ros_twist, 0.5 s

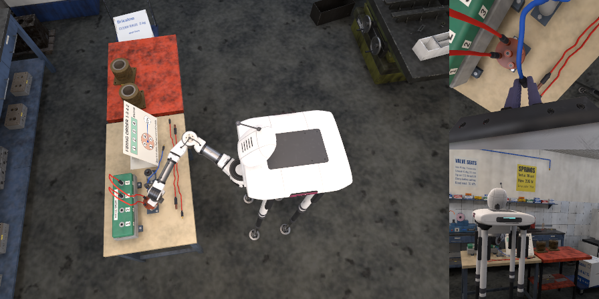R 765 19 177, 15 -14 -98, -64 -77 1, 14. Base. Camera 352 579 2018, -2 -42 -91, -99 12 -3

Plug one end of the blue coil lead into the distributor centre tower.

twist: {linear: {x: 0.014, y: -0.022, z: 0.011}, angular: {x: -0.26, y: -0.43, z: 0.52}}
gripper: {position: 0.000}
cmd_vel: {linear: {x: 0.000, y: 0.000}, angular: {z: 0.000}}
